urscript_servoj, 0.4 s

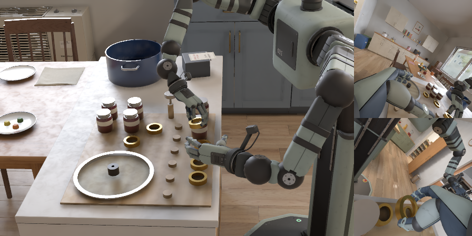R joints 113 24 30 99 -7 -42 -114, 411 -60 917, -8 17 -98, -43 88 18, 50, tips 12 8 105, 21 71 105, 6 70 105, -8 34 49. L joints 115 56 2 86 -70 -33 11, 483 266 1052, -17 -98 -14, -99 17 -1, 81, tips 13 10 103, 18 -89 104, 3 -89 105, -11 -90 102. Torso joints 772. Base. Camera 847 1394 1792, -21 -84 -49, -96 27 -5
servoj([1.9663, 0.4156, 0.5223, 1.7282, -0.1150, -0.7297, -1.9839]) # right
rq_move(98) # right
set_thumb([0.012, 0.008, 0.105]) # right
set_index([0.021, 0.071, 0.105]) # right
set_middle([0.006, 0.070, 0.105]) # right
set_ring([-0.008, 0.034, 0.049]) # right
servoj([2.0044, 0.9856, 0.0348, 1.4993, -1.2273, -0.5813, 0.1946]) # left
rq_move(0) # left
set_thumb([0.013, 0.010, 0.103]) # left
set_index([0.018, -0.089, 0.104]) # left
set_middle([0.003, -0.089, 0.105]) # left
set_ring([-0.011, -0.090, 0.102]) # left
set_torso([0.772])
set_base([0.000, 0.000, 0.0000])

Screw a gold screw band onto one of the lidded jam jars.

servoj([2.0427, 0.4824, 0.3472, 1.7223, -0.1569, -0.9952, -2.2014]) # right
rq_move(144) # right
set_thumb([0.016, 0.048, 0.092]) # right
set_index([0.018, 0.048, 0.101]) # right
set_middle([0.005, 0.049, 0.099]) # right
set_ring([-0.008, 0.035, 0.047]) # right
servoj([2.0009, 0.9861, 0.0380, 1.4955, -1.2280, -0.5822, 0.1965]) # left
set_base([0.000, 0.000, 0.0003])
